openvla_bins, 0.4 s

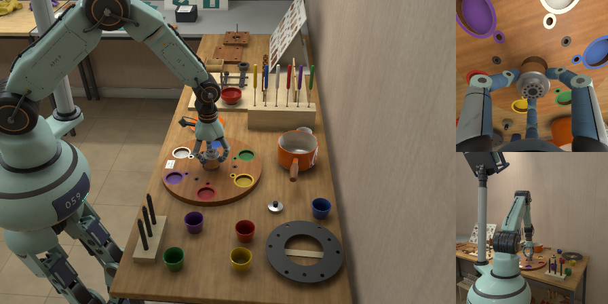R -55 15 1303, 3 78 62, 77 -42 49, 49, tips 0 -31 146, 29 17 146, -28 16 146. Base. Camera 882, -3 -79 -62

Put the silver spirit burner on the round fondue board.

128 126 132 128 128 128 60 128 128 128 128 128 128 128 128 128 128 128 128
